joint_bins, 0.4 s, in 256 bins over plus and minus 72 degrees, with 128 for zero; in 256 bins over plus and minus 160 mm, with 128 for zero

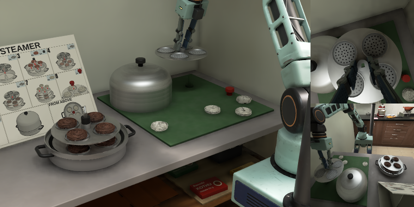R joints 26 39 19 61 -9 64 -8, 698 -161 204, 32 0 -95, -2 -100 -1, 27. Torso joints 212. Base. Camera -507 824 636, 75 -54 -40, -58 -81 0

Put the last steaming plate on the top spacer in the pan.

123 109 133 157 126 118 145 34 128 128 128 128
